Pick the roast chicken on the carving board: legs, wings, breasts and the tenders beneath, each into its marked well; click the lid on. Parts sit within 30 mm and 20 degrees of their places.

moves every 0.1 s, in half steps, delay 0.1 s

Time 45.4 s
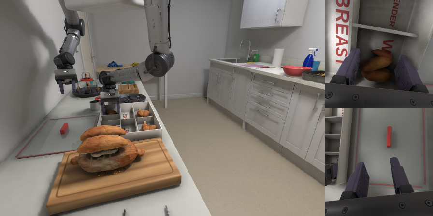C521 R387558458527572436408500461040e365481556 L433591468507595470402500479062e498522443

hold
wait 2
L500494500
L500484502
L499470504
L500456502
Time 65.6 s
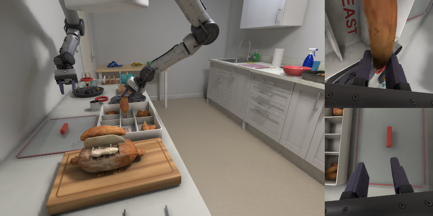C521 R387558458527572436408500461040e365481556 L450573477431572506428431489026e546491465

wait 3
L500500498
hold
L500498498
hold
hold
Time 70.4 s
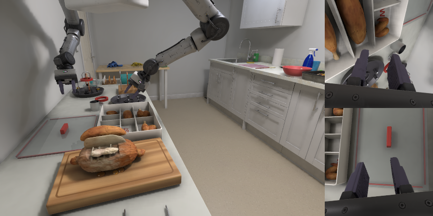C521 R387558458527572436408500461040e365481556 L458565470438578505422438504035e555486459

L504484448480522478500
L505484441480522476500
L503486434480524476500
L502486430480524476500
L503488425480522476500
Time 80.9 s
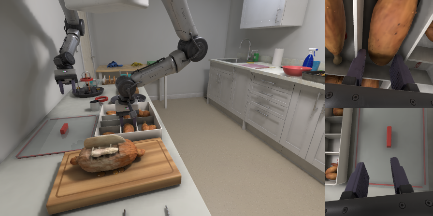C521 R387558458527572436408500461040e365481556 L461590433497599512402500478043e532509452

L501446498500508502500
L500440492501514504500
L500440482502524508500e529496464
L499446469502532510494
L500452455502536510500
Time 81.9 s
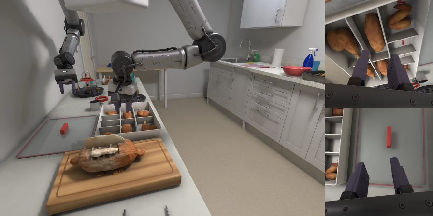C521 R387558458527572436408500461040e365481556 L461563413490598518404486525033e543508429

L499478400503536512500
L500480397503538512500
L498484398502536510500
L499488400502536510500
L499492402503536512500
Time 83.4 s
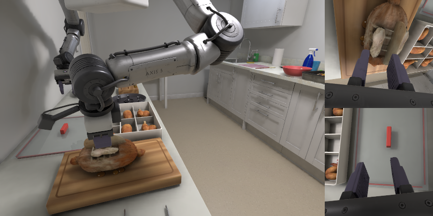C521 R387558458527572436408500461040e365481556 L461560352489593536471463588033e536500376

hold
hold
L499510504
L498524509
L497538515
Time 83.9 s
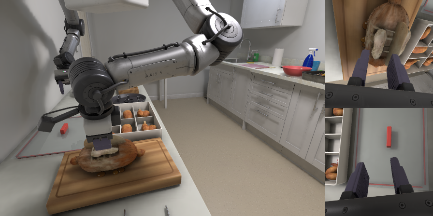C521 R387558458527572436408500461040e365481556 L461562352490593536473463589033e535501375

L496544517
L493540516
L497534513
L498524509
L499514506
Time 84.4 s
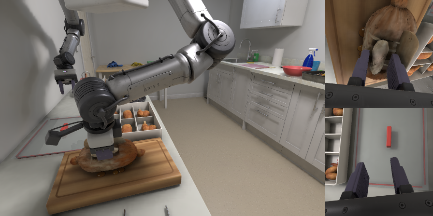C521 R387558458527572436408500461040e365481556 L460572356490593536473462589033e532504379

hold
hold
L500500500500500502486
hold
hold
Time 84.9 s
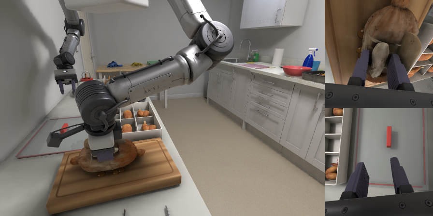C521 R387558458527572436408500461040e365481556 L460573356489593536473462589033e532505379

hold
hold
hold
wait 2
L500494498500500500497
L501488496
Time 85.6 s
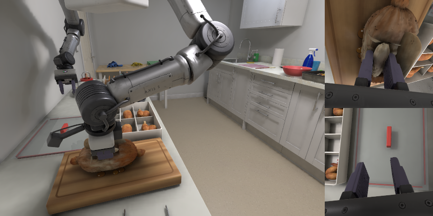C521 R387558458527572436408500461040e365481556 L460573356489593536473462589021e532505379

L503472493
L501456496
L498438511498500499500
L494432534
L486442563493502497500
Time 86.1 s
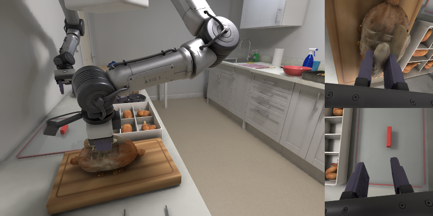C521 R387558458527572436408500461040e365481556 L460566355489593536473463589021e535502378

L479460587489502498500
L475482603489502496500
L474498607489502496500
L474508607489502496500e487534557
L474516609489502498500e482538562
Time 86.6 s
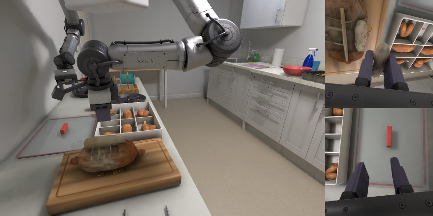C521 R387558458527572436408500461040e365481556 L454555379492596527474472592021e537504384

L474522607489502498500e480536562
L475526604489502498500
L475528604489502498500
L475532604489502496500
L475536603491502496500
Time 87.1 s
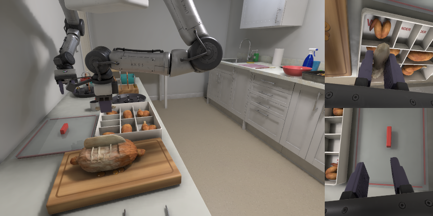C521 R387558458527572436408500461040e365481556 L447561407495598517475482595021e532513402

L475538603489502496500
L476542600489504496500
L478546598487504497500
L478552588487502499500
L482554578489502498500
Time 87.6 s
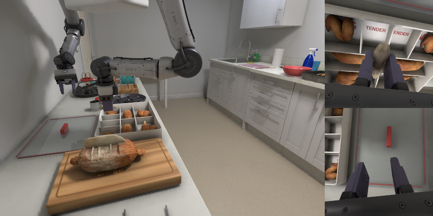C521 R387558458527572436408500461040e365481556 L441571432498600507477492597021e522520420

L487546557493502497500
L491532533496500499500
L496516511
L501506504
hold
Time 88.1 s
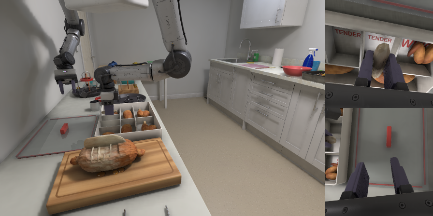C521 R387558458527572436408500461040e365481556 L437582447500600500478500597021e515521430

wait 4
L500498498
hold
hold
hold
L502508500
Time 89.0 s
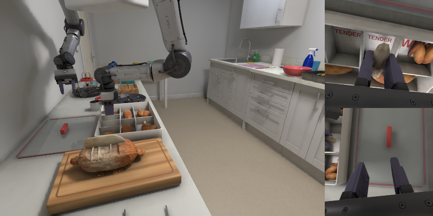C521 R387558458527572436408500461040e365481556 L437582447500600500478500597021e516521429

L502518500
L500528500
L500536500500502500500
L500536500
L500532498
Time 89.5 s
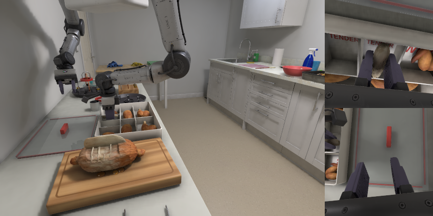C521 R387558458527572436408500461040e365481556 L438589447500600500479500598021e515522429

L500526500
L500522500
L500516500
L500510500500500500510
L500504500500500500508
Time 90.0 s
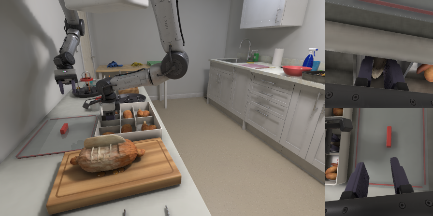C521 R387558458527572436408500461040e365481556 L438595447500600500479500598021e513522429

hold
hold
hold
hold
hold
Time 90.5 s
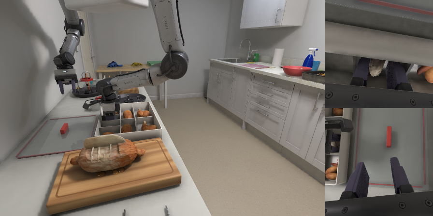C521 R387558458527572436408500461040e365481556 L438596447500600500479500598029e512522429

hold
L500494500
L500484500
L500470500
L501456498e511498493
L503438487496498499500
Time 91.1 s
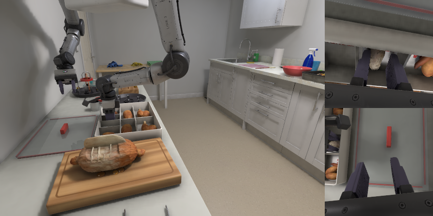C521 R387558458527572436408500461040e365481556 L438591447500600500479500598029e514522429

L507430470491498498503
L512430446487498497500
L517436422485496495500
L521446405483496496500
L523454398483498496500
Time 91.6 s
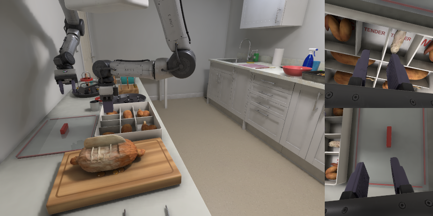C521 R387558458527572436408500461040e365481556 L440575436502600492477509597032e519521425

L522460394485498495500
L522464392486496495500e518490438
L524468394486496495500e518488436
L524472394485498495500
L524476392485498495500
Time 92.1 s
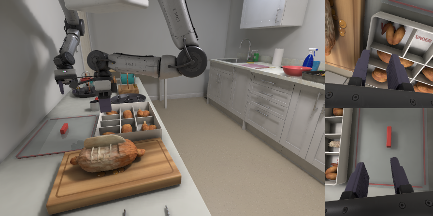C521 R387558458527572436408500461040e365481556 L447563406507597477475524594032e525518410

L524480392485496497500
L523488396485498497500
L521498407487498497500
L514506431
L510508456496498499500
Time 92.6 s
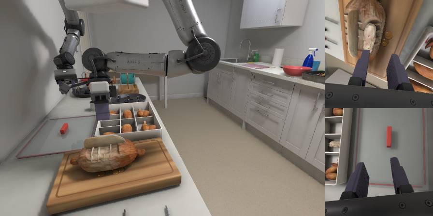C521 R387558458527572436408500461040e365481556 L453560379510593465473536589032e530513396

L506506480
hold
hold
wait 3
L499500502
hold
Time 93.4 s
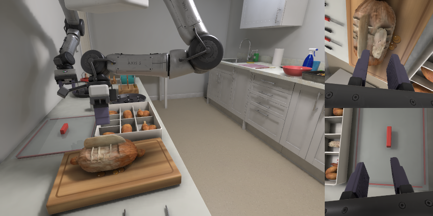C521 R387558458527572436408500461040e365481556 L454561375511593464473538589032e531512393

hold
hold
L503510495
L504524491
L505536486
L504544483
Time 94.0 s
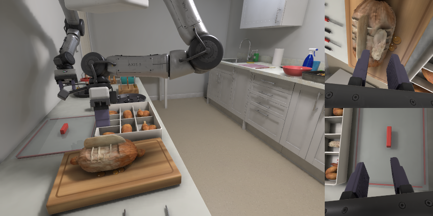C521 R387558458527572436408500461040e365481556 L455563374511593464473538589032e531512393

L504542483
L503532487
L502522491
L501514494
hold
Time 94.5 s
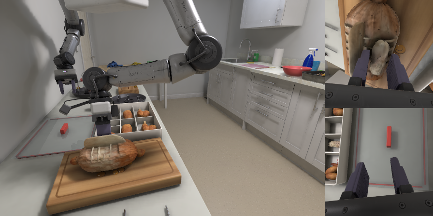C521 R387558458527572436408500461040e365481556 L456573370511593464473537589032e530512393

hold
L500500502500500500487
hold
L500500500
hold
hold
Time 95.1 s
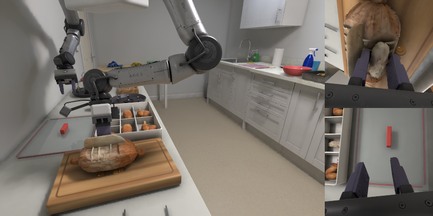C521 R387558458527572436408500461040e365481556 L456574370511593464473537589028e530512393

L500500502
hold
hold
L499496504
L498488509
L496478517
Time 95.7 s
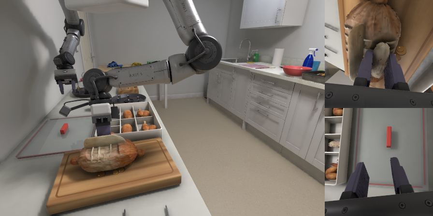C521 R387558458527572436408500461040e365481556 L456573370511593464473538588023e530512393

L493472530502502500500e500500502
L486470555509502502500e496504511
L480476579513502503500e492512527
L475490603517504504500
L473502611520504506500
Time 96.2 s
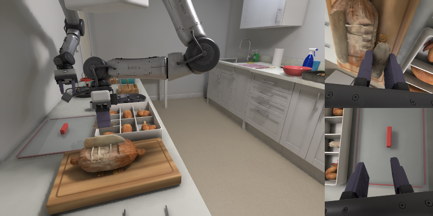C521 R387558458527572436408500461040e365481556 L453566382509595469474532591023e530513397

L475514613522504505500
L475522613522504505500
L475530611522504505500
L476536606520504506500
L478544598520504506500
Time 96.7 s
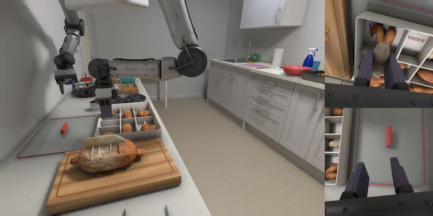C521 R387558458527572436408500461040e365481556 L445572415503599489476511596023e525518411

L481550587517504504500
L487544559511502504500
L493532532507500503500
L499516513
hold
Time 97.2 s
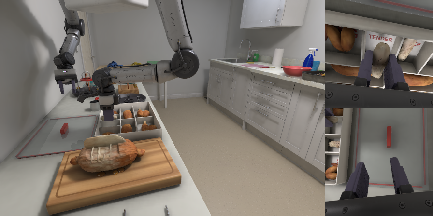C521 R387558458527572436408500461040e365481556 L441582431500600500478500598023e521520421

L500500500
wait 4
L500498498
hold
hold
hold
L500508500
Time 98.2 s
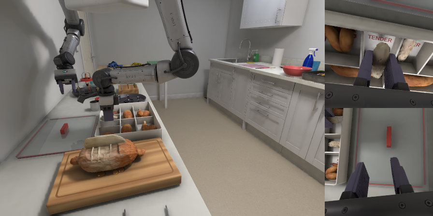C521 R387558458527572436408500461040e365481556 L441582431500600500478500598023e521520421

L500518500
L500528500
L500536500
L500536500e490504494
L500532500500502500500
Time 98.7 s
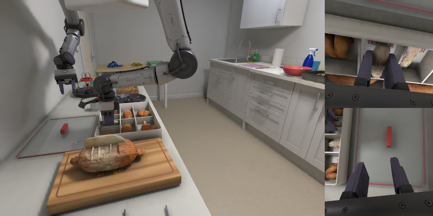C521 R387558458527572436408500461040e365481556 L441589431500600500478500598023e519521421

L500528500
L500522502500500500500
L500514500
L500510500500500500510
L500506500500500500507
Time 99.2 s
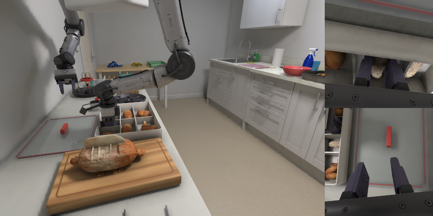C521 R387558458527572436408500461040e365481556 L441595431500600500478500598023e517521420

hold
hold
hold
hold
hold
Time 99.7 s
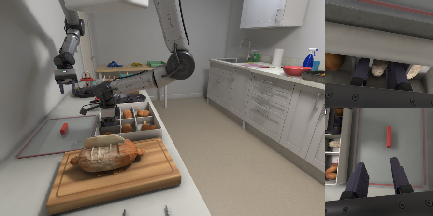C521 R387558458527572436408500461040e365481556 L441596431500600500478500598030e517522420

hold
R501510485500502500500 L500492500
R502520467500506500500 L500482500
R507536441500512500500 L501464498
R508548422500516500500 L503448497
R510556411500516500500 L509428496
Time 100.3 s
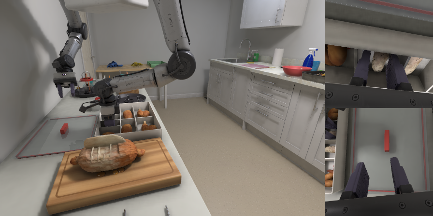C521 R387563451524572435406500465040e372489552 L441591431500600500478500598030e518521420

R508554414500516500500 L519414493502500500540
R505542433500512500500e546554442 L538410489508500500540
R504526458500508500500e524532461 L559418482514500499540
R499512480e512514481 L576430476520500499540
L590444473525500500540
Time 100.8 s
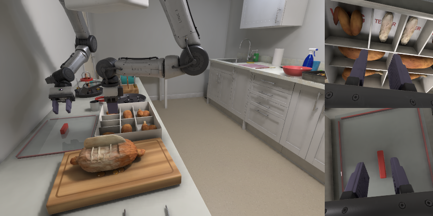C521 R389575432516572432403500477040e387506537 L449570429500600506478495598042e530516417

L597456469527500500540
L601464466526500498534
L605470465526500498500
L605476465527500500500
L605480467527500500500
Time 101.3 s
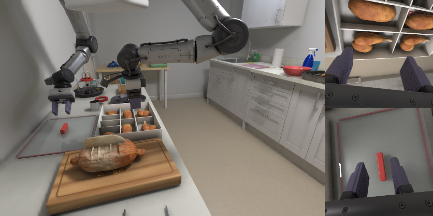C521 R389575431516572432403500477040e387507536 L475558421500596529478472594087e555497402

L605484465529500499500
L605488465529500499500
L599490466527498500500
L576492474518498500500
L549496482510500500500
